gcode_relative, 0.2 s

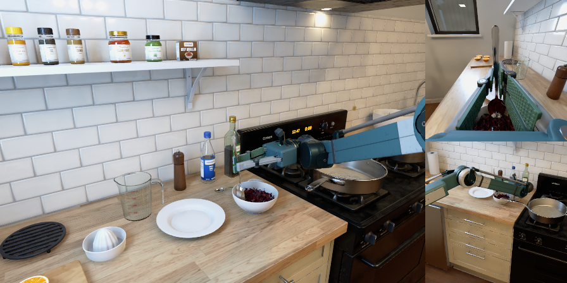R 960 591 194, -62 78 -7, 78 62 -3, 12. Camera 62 500 573, 93 20 -31, 20 -98 -1

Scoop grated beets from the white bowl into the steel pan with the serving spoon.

G91 G1 X-0.5 Y0.3 Z-11.0 A-1.6 B-1.1 C0.0 S0.0
